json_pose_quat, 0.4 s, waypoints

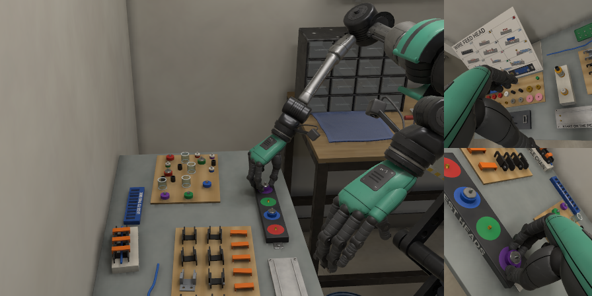R 354 -414 33, 0 0 -100, 100 6 0, 20, tips 15 28 125, 24 64 126, 6 63 126, -10 40 66, -21 39 59. L 565 192 321, 0 0 -100, -100 0 0, 96, tips 15 12 123, 21 -106 124, 4 -106 125, -13 -107 122, -28 -104 102. Base. Camera 1029 693 827, -39 -79 -47, -90 44 0
{"right": {"position": [0.354, -0.414, 0.033], "rotation": [0.001, 0.685, 0.728, 0.002], "gripper": 0.020, "thumb": [0.015, 0.028, 0.125], "index": [0.024, 0.064, 0.126], "middle": [0.006, 0.063, 0.126], "ring": [-0.010, 0.040, 0.066], "little": [-0.021, 0.039, 0.059]}, "left": {"position": [0.565, 0.192, 0.321], "rotation": [0.001, 0.707, -0.707, 0.000], "gripper": 0.096, "thumb": [0.015, 0.012, 0.123], "index": [0.021, -0.106, 0.124], "middle": [0.004, -0.106, 0.125], "ring": [-0.013, -0.107, 0.122], "little": [-0.028, -0.104, 0.102]}, "base": [0.000, 0.000, 0.000]}

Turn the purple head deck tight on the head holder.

{"right": {"position": [0.353, -0.414, 0.034], "rotation": [-0.001, 0.880, 0.475, 0.000], "gripper": 0.002, "thumb": [0.016, 0.047, 0.119], "index": [0.022, 0.052, 0.123], "middle": [0.006, 0.054, 0.122], "ring": [-0.010, 0.040, 0.063], "little": [-0.020, 0.039, 0.056]}, "left": {"position": [0.564, 0.191, 0.321], "rotation": [0.000, 0.707, -0.707, 0.000]}}
